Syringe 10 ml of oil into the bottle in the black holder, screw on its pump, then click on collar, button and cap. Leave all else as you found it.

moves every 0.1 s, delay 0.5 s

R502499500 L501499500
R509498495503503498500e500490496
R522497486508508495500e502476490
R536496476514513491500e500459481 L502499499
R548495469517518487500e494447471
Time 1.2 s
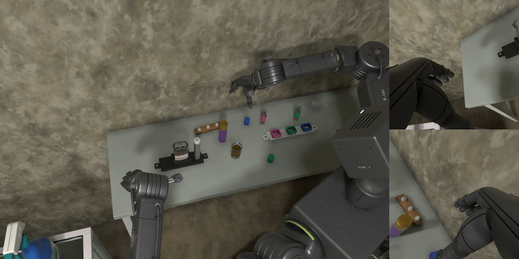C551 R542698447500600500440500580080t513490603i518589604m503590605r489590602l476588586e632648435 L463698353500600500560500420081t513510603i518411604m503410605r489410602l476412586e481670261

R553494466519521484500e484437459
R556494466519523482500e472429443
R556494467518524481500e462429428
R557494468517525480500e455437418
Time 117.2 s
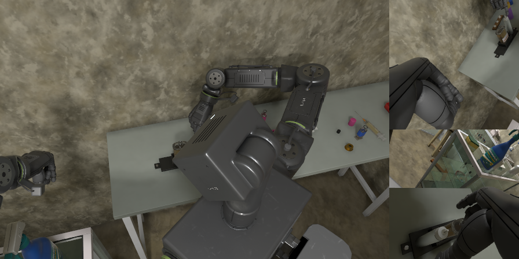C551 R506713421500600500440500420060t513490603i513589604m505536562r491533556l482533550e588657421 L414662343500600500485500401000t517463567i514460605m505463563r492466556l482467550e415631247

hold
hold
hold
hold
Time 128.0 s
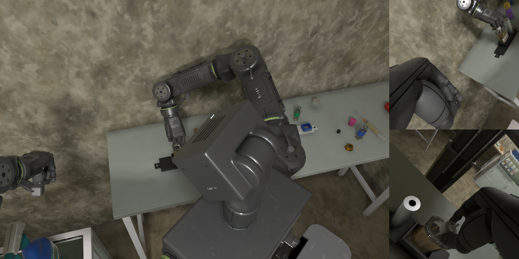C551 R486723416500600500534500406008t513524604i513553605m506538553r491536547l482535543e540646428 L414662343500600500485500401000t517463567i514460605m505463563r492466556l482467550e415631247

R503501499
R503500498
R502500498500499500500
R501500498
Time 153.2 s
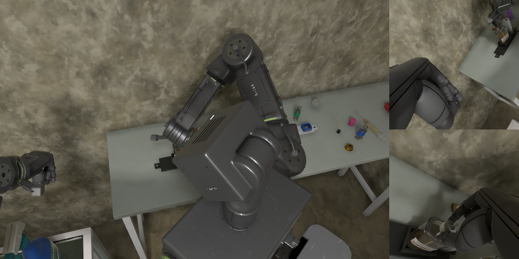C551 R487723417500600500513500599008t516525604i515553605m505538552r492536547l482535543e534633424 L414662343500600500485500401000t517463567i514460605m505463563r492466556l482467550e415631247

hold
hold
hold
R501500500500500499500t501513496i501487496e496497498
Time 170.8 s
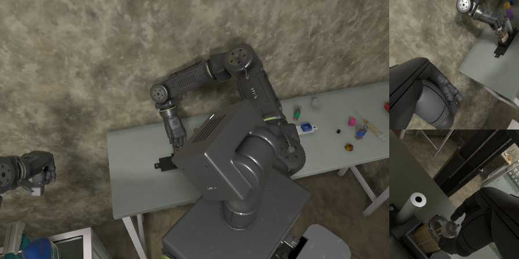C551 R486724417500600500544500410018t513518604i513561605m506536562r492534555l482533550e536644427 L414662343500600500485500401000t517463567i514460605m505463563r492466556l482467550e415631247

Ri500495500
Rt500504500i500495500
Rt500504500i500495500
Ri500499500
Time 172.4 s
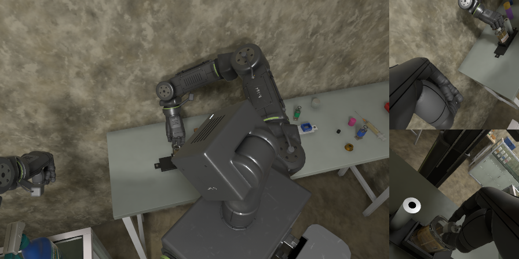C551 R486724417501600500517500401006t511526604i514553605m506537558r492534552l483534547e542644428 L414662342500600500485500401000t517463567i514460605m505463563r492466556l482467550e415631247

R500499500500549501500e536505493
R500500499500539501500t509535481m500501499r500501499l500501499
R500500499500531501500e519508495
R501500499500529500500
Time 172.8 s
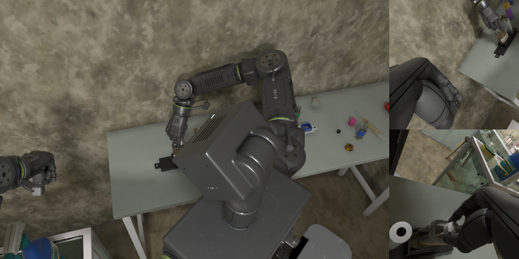C551 R487724417501600500454501411005t510526604i514553605m506537555r492534550l482534545e559651429 L414662343500600500485500401000t517463567i514460605m505463563r492466556l482467550e415631247

R501500500500528500500
R500499500500528500500r500501499l500501500
R500499500500528500500
R501500499500529500500
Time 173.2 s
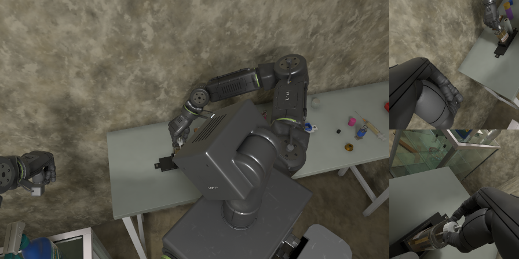C551 R487724417501600500413501450006t511526604i514553605m506537553r492535548l482534543e573653427 L414661343500600500485500401000t517463567i514460605m505463563r492466556l482467550e415631247

R501500500500529500500
R500500500500529500500
R500500501501529500500t509532484i506469483m500500499
R500500501501529500500t512535481i507466480
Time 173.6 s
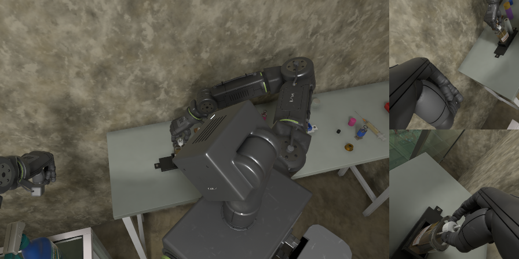C551 R487724417501600499402501481006t512526604i514553605m506538553r492535547l482535543e578654425 L414661343500600500485500401000t517463567i514460605m505463563r492466556l482467550e415631247

R500500501501529501500t514535480i506467480
R501500501500528501500t516536480
R501500500500522501500t518536479i506469481
R501499500500516500500
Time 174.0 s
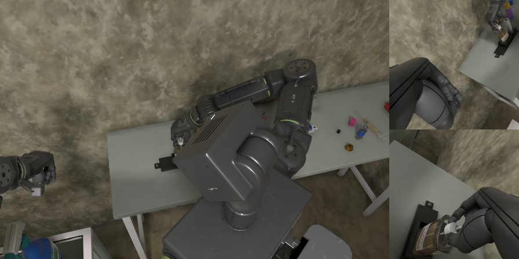C551 R487724417501600499401501514005t508527604i514551605m506538553r492536547l482535543e580655425 L414661342500600500485500401000t517463567i514460605m505463563r492466556l482467550e415631247

R501499500500512500500
R501499500500510499500t521536480
R501500500500510500500
R501500500500511499500e489498504
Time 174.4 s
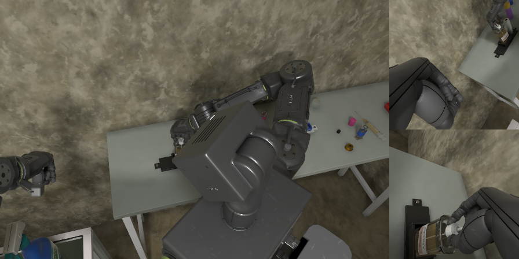C551 R486724417500600499411500546004t504526603i515549604m506538552r492536547l482535543e578657425 L414662342500600500485500401000t517463567i514460605m505463563r492466556l482467550e415631247

R502500499500516500500t503527484i506474483
R501499499500521500500
R501499499500522500500t488487509i497514508m499499510r500498508l501498507e479497506
Ri497513508
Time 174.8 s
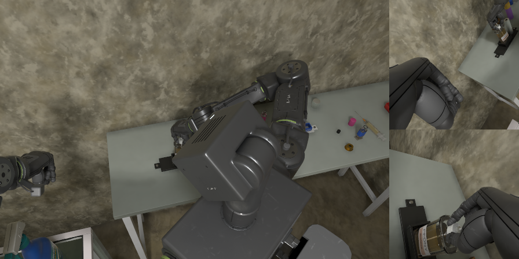C551 R486724417500600499419500558000t513535601i515541602m506538552r492536547l482535543e575657426 L414662343500600500485500401000t517463567i514460605m505463563r492466556l482467550e415631247

Ri498510506
Ri499506504
hold
R501500500500500500500t489493503
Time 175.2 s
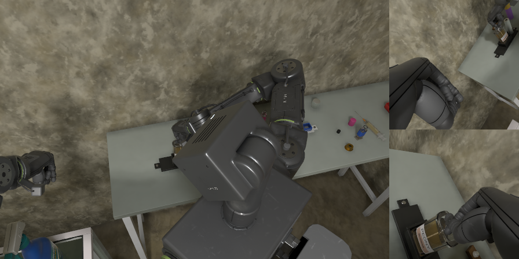C551 R487724417500600499432500573000t524548595i516532598m506538552r492536547l482535543e572657427 L414661343500600500485500401000t517463567i514460605m505463563r492466556l482467550e415631247

Rt489495503
Rt491503499i501493497
Rt492513493i503483491m500500498r500500498l500500498
Rt493513493i503484492m500500497
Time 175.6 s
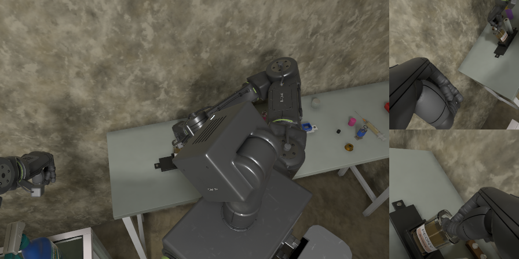C551 R487724417500600499438501579000t523542601i515538604m505537562r492534555l482533550e568656428 L414661342500600500485500401000t517463567i514460605m505463563r492466556l482467550e415631247

Rt493510494i502485492r500500497
Rt492502499i500495497m500500497l501500498
Rt491498502i499499499r500500498
Rt491497502i498501499m501500497r500500498l500500498
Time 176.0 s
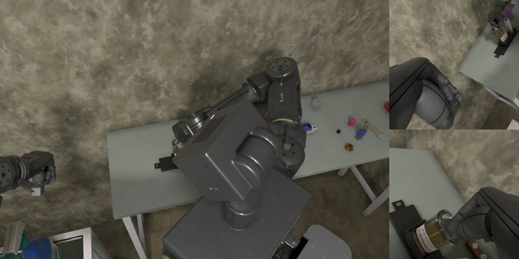C551 R487724417500600499439500579000t523542602i515538604m505537562r492534555l482533550e568656428 L414662343500600500485500401000t517463567i514460605m505463563r492466556l482467550e415631247

R501499500t491495503i497503501r500500498l500500498
R501494500t492495502m500500498
R501488500i497502501r499501499l500501499
R501483499m499500500
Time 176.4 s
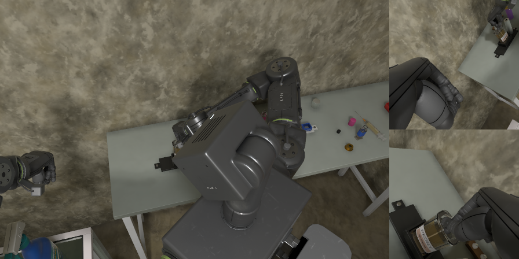C551 R487724417500600499438501579000t524543600i515535602m505537558r492534552l483533547e568656428 L414662343500600500485500401000t517463567i514460605m505463563r492466556l482467550e415631247

R501483499t493495501i497501500m500500501r500501500
R500484499r500500501l500500501
R500486499r500500501
Rt494495502i496502501m500500501
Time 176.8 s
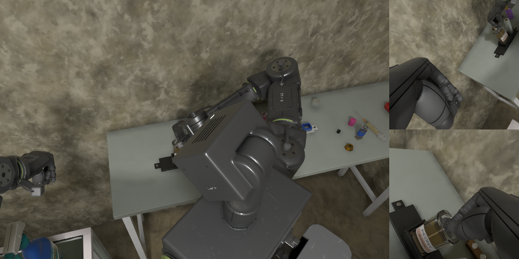C551 R487723417500600499438501579000t524542602i515538603m505537556r492534550l482533545e568656428 L414662343500600500485500401000t517463567i514460605m505463563r492466556l482467550e415631247

R501495500
Rt494495502
hold
Rt495495501i496502500
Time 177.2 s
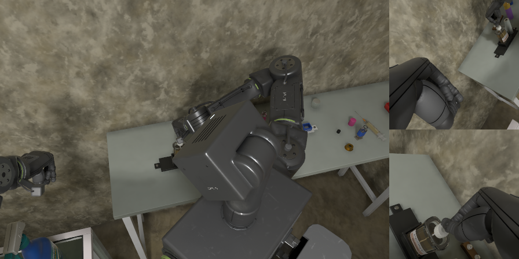C551 R487717417500600499438500579000t524542601i515538603m505537556r492534550l482534545e570655428 L414662343500600500485500401000t517463567i514460605m505463563r492466556l482467550e415631247

Ri495502500
hold
hold
R501499499t495495502
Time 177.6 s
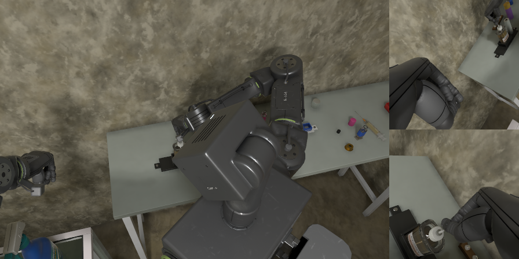C551 R487716417500600499438501579000t523541601i515539604m505537557r492534551l482534546e570654428 L414662343500600500485500401000t517463567i514460605m505463563r492466556l482467550e415631247

Ri495503500
Rt496495501
Ri494503500
Rt496494501i495502500
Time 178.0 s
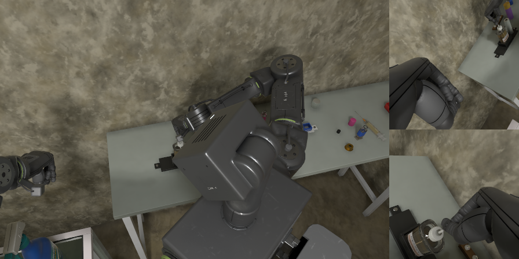C551 R487716417500600499438501579000t524541600i515538604m505537557r492534551l482534546e570654428 L414662343500600500485500401000t517463567i514460605m505463563r492466556l482467550e415631247

Rt495485503i493510502m500500505r500499505l500499504
Rt496487503i494508502
Rt496489503
Rt497495501
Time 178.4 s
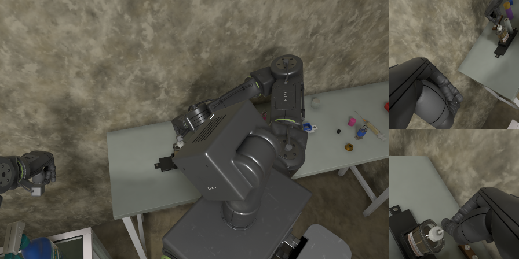C551 R487716417500600499438501579000t524541600i515538603m505537557r492534551l482534546e570654428 L414662343500600500485500401000t517463567i514460605m505463563r492466556l482467550e415631247

Rt497497501i497498499
Rt497499501i498497499
Rt498502500i499493498
Rt500517494i502479490m500500498r500500498l501500498
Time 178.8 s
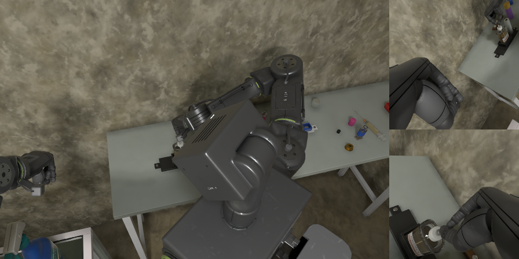C551 R487716417500600499438501579000t520529602i513547606m505537562r492533555l482533549e570654428 L414662343500600500485500401000t517463567i514460605m505463563r492466556l482467550e415631247

Rt502529485i506469479m500500497
Rt503529484i505472478r500500497
Rt502522489i502479485m500500497l500500499
R501499499500494500500t500516491i501483488m500500499l500500499
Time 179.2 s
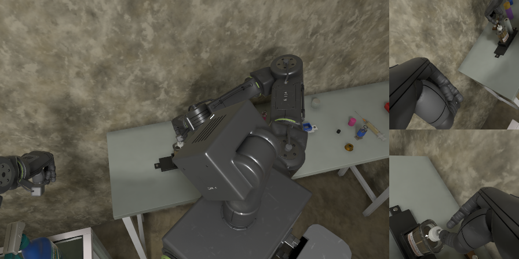C551 R487716417500600499438501579003t517526603i513546606m505537562r492533555l482533550e570654428 L414662343500600500485500401000t517463567i514460605m505463563r492466556l482467550e415631247

R501500499500484500500t497501498i498502499m500500501r500500501l500500501
R501500499500473500500t496484502i496521503m500500504r500500502
R501500499500466500500t497479503i495527504r500501503l500499502
R501499500500463501500t498482503i497522503r500500502l500500502
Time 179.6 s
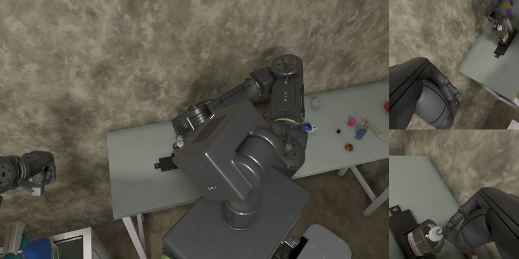C551 R487716417500600499438501579000t518532601i516538603m505537559r492533553l482533548e570654428 L414662343500600500485500401000t517463567i514460605m505463563r492466556l482467550e415631247

R501499500500462501500t499491501r500500501e520498492
R501499500500462501500t499498501
R500499499500461501500t499501501
R500499499500461501500
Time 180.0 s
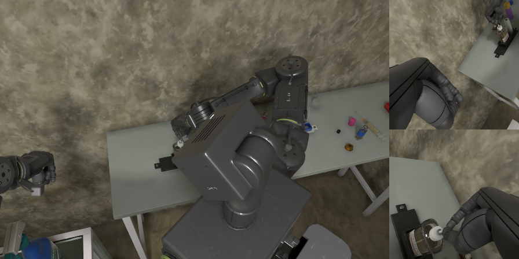C551 R487716417501600499424501565003t516527601i513549605m505537561r492533554l482533549e574654427 L414662343500600500485500401000t517463567i514460605m505463563r492466556l482467550e415631247

R500499499500461501500
R500499500501461501500
R500499499501461501500
R500499499500461500500
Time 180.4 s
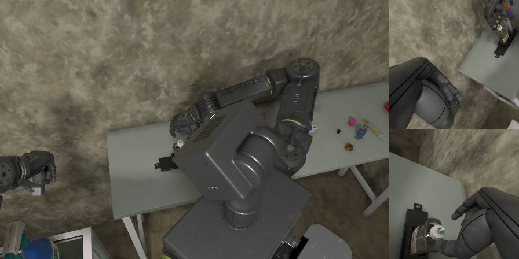C551 R487716417501600499403501525025t514513604i511565607m505537562r492534555l482533550e581654424 L414661343500600500485500401000t517463567i514460605m505463563r492466556l482467550e415631247

R500499498500461500500t499501500
R500499498500463500500e478497507
R500499498500465501500
R500499498500474501500
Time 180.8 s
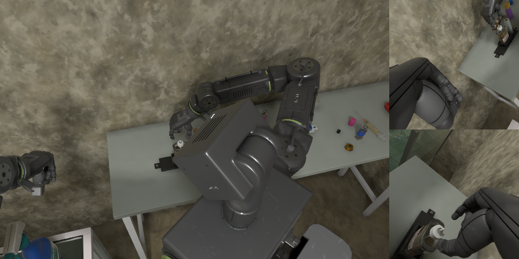C551 R487716417500600500402500480024t513515604i511565607m505537562r492534555l482533550e581654424 L414662343500600500485500401000t517463567i514460605m505463563r492466556l482467550e415631247

R501499498500485500500
R501500499500494500500
hold
hold
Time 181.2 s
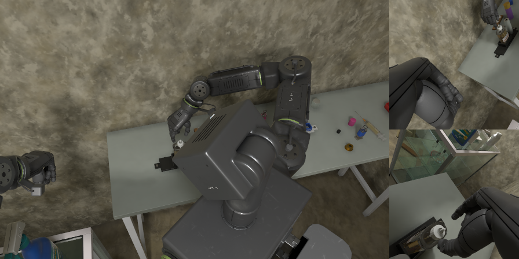C551 R487716417500600500421500439023t513515604i511565607m505537562r492534555l482533550e576654426 L414662343500600500485500401000t517463567i514460605m505463563r492466556l482467550e415631247

hold
hold
R501499499
hold
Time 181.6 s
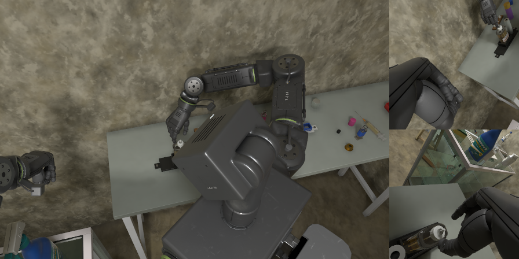C551 R486716416500600500433500426023t513516604i511565607m505537562r492534555l482533550e571653427 L414662343500600500485500401000t517463567i514460605m505463563r492466556l482467550e415631247

hold
hold
hold
hold
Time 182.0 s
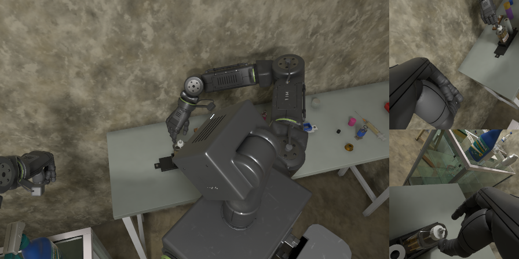C551 R486716416500600500433500426023t513516604i511565607m505537562r492534555l482533550e571653427 L414662343500600500485500401000t517463567i514460605m505463563r492466556l482467550e415631247

hold
hold
hold
hold
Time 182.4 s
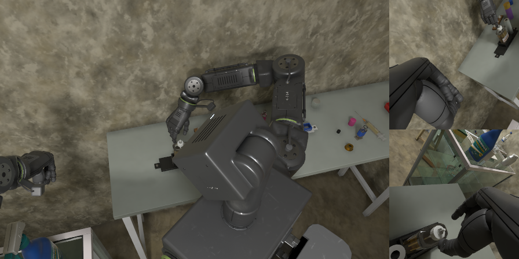C551 R487716416500600500433500426023t513516604i511565607m505537562r492534555l482533550e571653427 L414662343500600500485500401000t517463567i514460605m505463563r492466556l482467550e415631247

hold
hold
hold
hold
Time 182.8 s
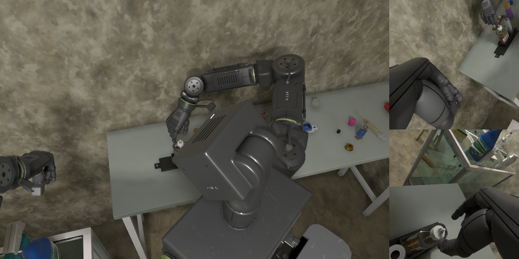C551 R486716416500600500433500426023t513516604i511565607m505537562r492534555l482533550e571653427 L414662343500600500485500401000t517463567i514460605m505463563r492466556l482467550e415631247

hold
hold
hold
hold
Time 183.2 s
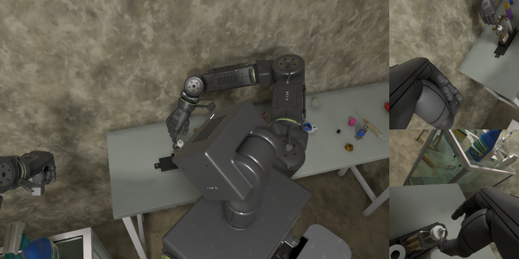C551 R486716416500600500433500426023t513516604i511565607m505537562r492534555l482533550e571653427 L414662343500600500485500401000t517463567i514460605m505463563r492466556l482467550e415631247

hold
hold
hold
R501508498
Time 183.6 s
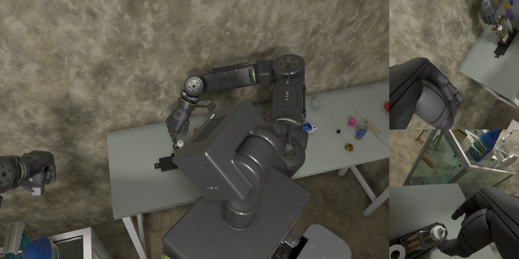C551 R486716416500600500433500426023t513516604i511565607m505537562r492534555l482533550e571653427 L414662343500600500485500401000t517463567i514460605m505463563r492466556l482467550e415631247

R501515497501500500500
R502519497
R501516498
R501512499
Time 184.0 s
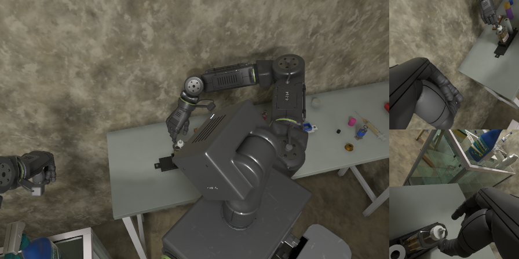C551 R486716416500600500433500426023t513516604i511565607m505537562r492534555l482533550e571653427 L414662343500600500485500401000t517463567i514460605m505463563r492466556l482467550e415631247

R501510499
hold
R501503499
hold
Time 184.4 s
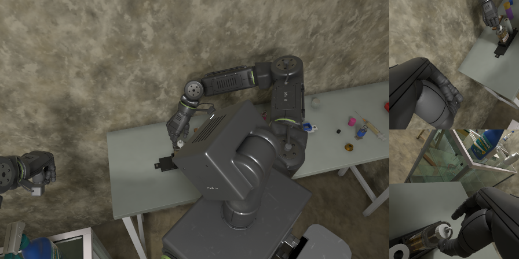C551 R487720416500600500433500425023t513516604i511565607m505537562r492534555l482533550e571655427 L414662343500600500485500401000t517463567i514460605m505463563r492466556l482467550e415631247

hold
hold
hold
hold
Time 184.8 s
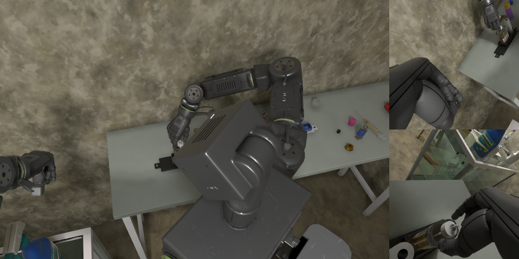C551 R487724416500600500433500426023t513516604i511565607m505537562r492534555l482533550e570656428 L414662343500600500485500401000t517463567i514460605m505463563r492466556l482467550e415631247

hold
hold
hold
hold
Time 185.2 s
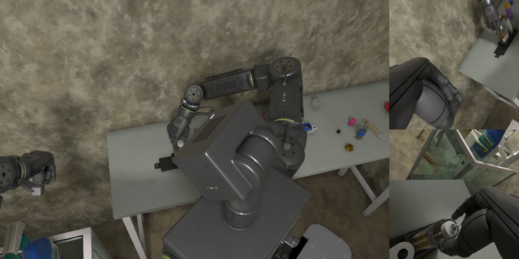C551 R487724416500600500433500426023t513516604i511565607m505537562r492534555l482533550e570656428 L414662343500600500485500401000t517463567i514460605m505463563r492466556l482467550e415631247

hold
hold
hold
hold
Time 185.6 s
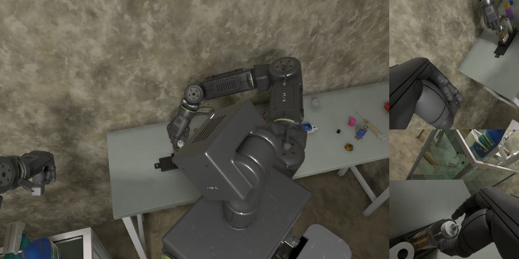C551 R487724416500600500433500426023t513516604i511565607m505537562r492534555l482533550e570656428 L414662343500600500485500401000t517463567i514460605m505463563r492466556l482467550e415631247

hold
hold
hold
hold
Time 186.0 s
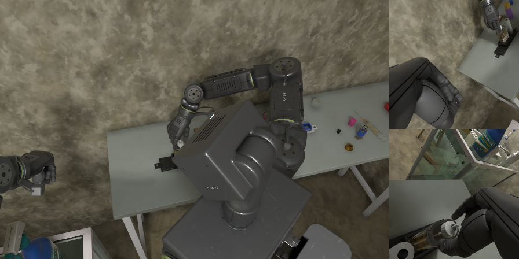C551 R487724416500600500433500426023t513516604i511565607m505537562r492534555l482533550e570656428 L414662343500600500485500401000t517463567i514460605m505463563r492466556l482467550e415631247

hold
hold
hold
hold
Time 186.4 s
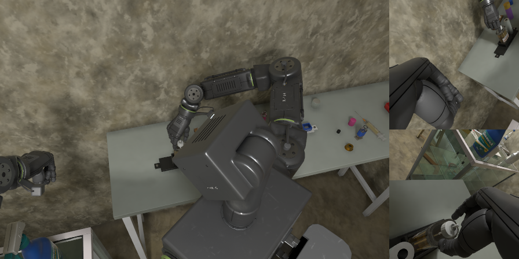C551 R487724416500600500433500426023t513516604i511565607m505537562r492534555l482533550e570656428 L414662343500600500485500401000t517463567i514460605m505463563r492466556l482467550e415631247

hold
hold
hold
hold
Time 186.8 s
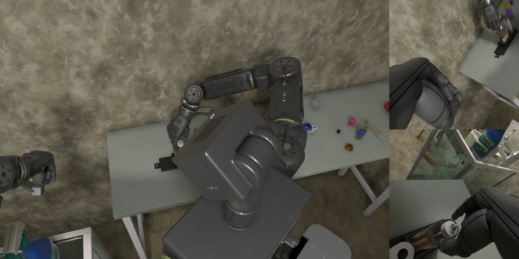C551 R487724416500600500433500426023t513516604i511565607m505537562r492534555l482533550e570656428 L414662343500600500485500401000t517463567i514460605m505463563r492466556l482467550e415631247

hold
hold
hold
hold
